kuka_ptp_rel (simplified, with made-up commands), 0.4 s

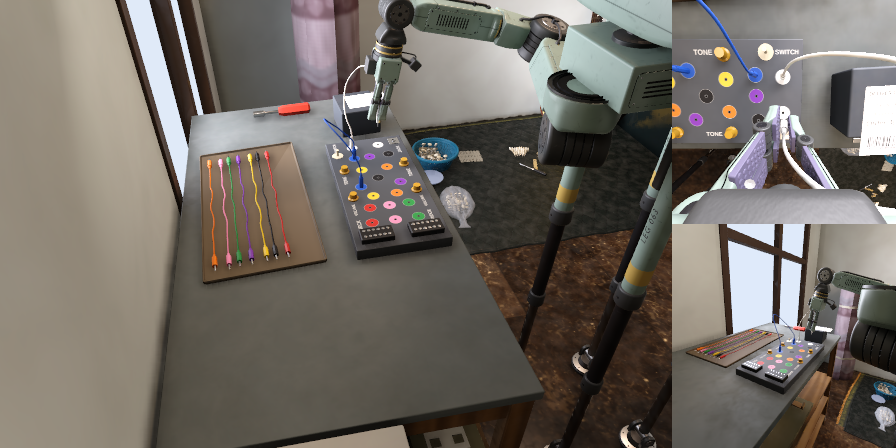R joints 112 97 -73 109 102 -94 0, 515 -380 121, 18 0 -98, -1 -100 0, 10. Torso joints 578. Base. Camera 782 781 728, -10 -77 -63, -98 17 -5

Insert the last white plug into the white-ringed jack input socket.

PTP_REL {A1 0.80, A2 -1.64, A3 -3.15, A4 1.74, A5 -2.42, A6 2.61, A7 0.09}
GRIP(5.2)
SET_torso({t1 -1.0})
